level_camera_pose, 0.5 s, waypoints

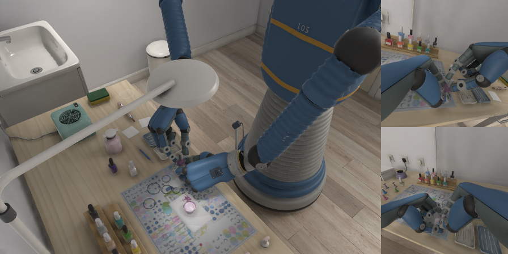R -53 852 695, 28 88 -38, -79 -1 -61, 7, tips 27 51 198, 29 99 201, 11 70 120, -18 64 106. L -42 906 678, -50 64 59, 77 0 64, 11, tips 27 -48 197, 29 -97 200, 11 -72 101, -19 -69 90. Camera 932, -1 72 70, 100 1 0
R487713424528588462421499439007t500500500i500500500m500500500r500500500 L490727420450564559577500564011t500500500i500500500m500500500r500500500

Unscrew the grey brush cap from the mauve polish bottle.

R487713424523577441407500464008t499500500i500499500m500500499r500501500 L489727420450563559576500565000t502488497i502512496m500500501
